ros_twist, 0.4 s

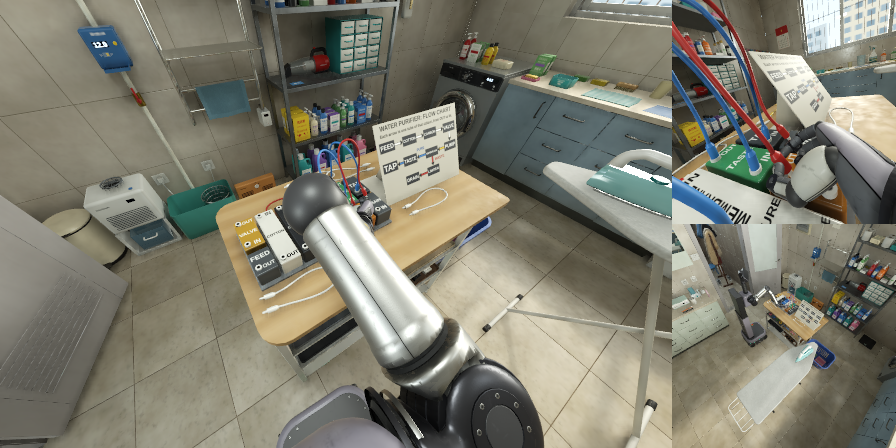R 589 -356 854, 88 6 -47, 11 -99 8, 3, tips 14 28 90, 15 49 92, 5 38 53, -8 36 47. Base. Head -28 48. Camera 120 -39 1375, 59 -32 -74, -47 -88 0

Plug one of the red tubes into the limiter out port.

twist: {linear: {x: 0.002, y: 0.000, z: -0.008}, angular: {x: -0.09, y: -0.01, z: 0.00}}
gripper: {position: 0.000}
thumb: {thumb_x: -0.001, thumb_y: -0.014, thumb_z: 0.008}
index: {index_x: -0.002, index_y: 0.011, index_z: 0.007}
middle: {middle_x: 0.000, middle_y: 0.000, middle_z: 0.000}
ring: {ring_x: 0.000, ring_y: 0.000, ring_z: 0.000}
cmd_vel: {linear: {x: 0.000, y: 0.000}, angular: {z: 0.000}}
head: {pan: 0.00, tilt: 0.00}
